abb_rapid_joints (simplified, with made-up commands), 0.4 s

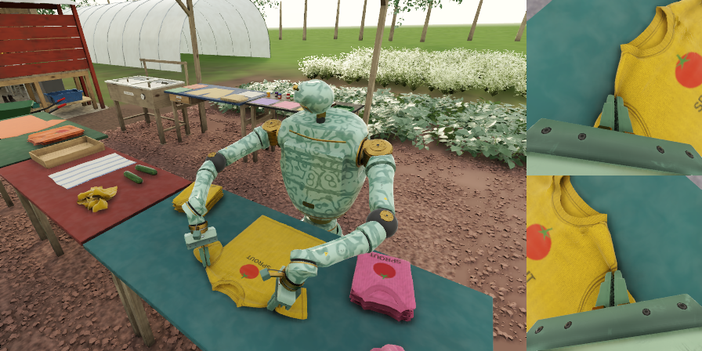R joints 83 29 -83 63 108 -71 -10, 656 -159 17, 21 35 -91, 87 -50 0, 3. L joints 79 26 -75 61 104 -74 -10, 662 140 18, 21 -38 -90, -87 -49 0, 3. Torso joints 261. Base. Camera 1125 462 786, -71 -52 -48, -59 81 -2
T_ROB_R: MoveAbsJ [83.1,29.1,-82.6,63.3,107.8,-71.1,-10.1], v10, fine, tool0;
T_ROB_R: g_MoveTo 3.2;
T_ROB_L: MoveAbsJ [79.2,25.7,-74.5,60.8,103.9,-74.2,-10.0], v10, fine, tool0;
T_ROB_L: g_MoveTo 2.8;
Set_torso [261.4];
Set_base [0.0,0.0,0.0];

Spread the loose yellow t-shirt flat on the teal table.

T_ROB_R: MoveAbsJ [86.4,30.8,-82.0,67.1,107.9,-74.4,-9.0], v100, fine, tool0;
T_ROB_R: g_MoveTo 1.9;
T_ROB_L: MoveAbsJ [82.5,27.6,-74.3,66.2,103.2,-77.0,-7.3], v100, fine, tool0;
T_ROB_L: g_MoveTo 0.0;
Set_base [0.0,0.1,0.0];
